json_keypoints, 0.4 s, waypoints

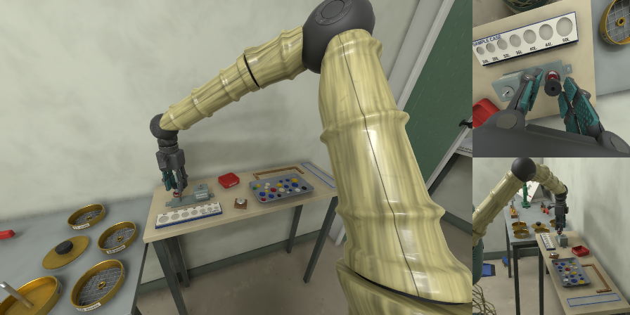R 688 -17 86, 0 1 -100, 60 80 1, 40. Camera 135 -37 464, 82 -35 -46, -39 -92 0
{"arm": {"points": [687.5, -18.1, 206.5, 669.8, -41.4, 86.2, 705.9, 6.9, 86.7]}}

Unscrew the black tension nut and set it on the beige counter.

{"arm": {"points": [686.3, -16.7, 206.7, 669.5, -17.4, 86.6, 704.7, -15.2, 86.8]}}
